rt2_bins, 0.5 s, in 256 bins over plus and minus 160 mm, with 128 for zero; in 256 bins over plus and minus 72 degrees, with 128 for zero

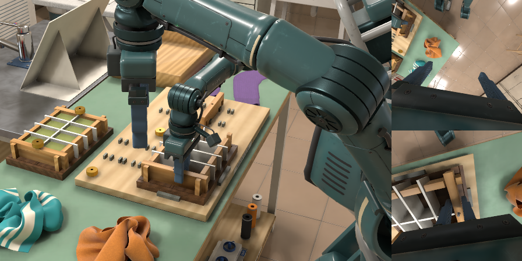R 391 -247 77, 2 -1 -100, 42 91 0, 24. L 469 117 446, 0 0 -100, 0 100 0, 110. Base. Camera 438 844 867, -6 -85 -52, -100 5 3

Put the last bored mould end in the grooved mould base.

0 127 125 154 128 128 126 194 128 128 128 128 128 128 0 128 128 128
